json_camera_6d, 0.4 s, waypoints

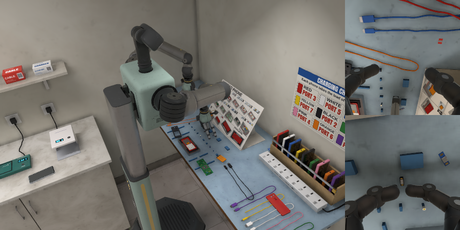R 220 99 1865, 10 81 58, 40 50 -77, 7, tips 0 -13 129, 23 103 129, 0 11 131, -23 102 129. L 123 -111 1959, 10 80 59, 90 -33 29, 64, tips 0 41 140, 23 -101 130, 0 -40 141, -23 -103 129. Base. Camera 2066, -10 -80 -59
{"right": {"position": [0.220, 0.099, 1.865], "rotation": [0.914, -0.302, 0.273, 0.395, 0.500, -0.771], "gripper": 0.007, "thumb": [0.000, -0.013, 0.129], "index": [0.023, 0.103, 0.129], "middle": [0.000, 0.011, 0.131], "ring": [-0.023, 0.102, 0.129]}, "left": {"position": [0.123, -0.111, 1.959], "rotation": [-0.425, -0.503, 0.752, 0.899, -0.329, 0.288], "gripper": 0.064, "thumb": [0.000, 0.041, 0.140], "index": [0.023, -0.101, 0.130], "middle": [0.000, -0.040, 0.141], "ring": [-0.023, -0.103, 0.129]}, "base": [0.000, 0.000, 0.000]}

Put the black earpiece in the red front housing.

{"right": {"position": [0.223, 0.114, 1.876], "rotation": [0.908, -0.310, 0.282, 0.408, 0.497, -0.766], "gripper": 0.007, "thumb": [0.000, -0.012, 0.129], "index": [0.023, 0.103, 0.129], "middle": [0.000, 0.012, 0.131], "ring": [-0.023, 0.102, 0.129]}, "left": {"position": [0.124, -0.111, 1.959], "rotation": [-0.425, -0.504, 0.752, 0.899, -0.329, 0.288], "gripper": 0.063, "thumb": [0.000, 0.041, 0.140], "index": [0.023, -0.102, 0.130], "middle": [0.000, -0.041, 0.141], "ring": [-0.023, -0.103, 0.129]}, "base": [0.000, 0.000, 0.000]}
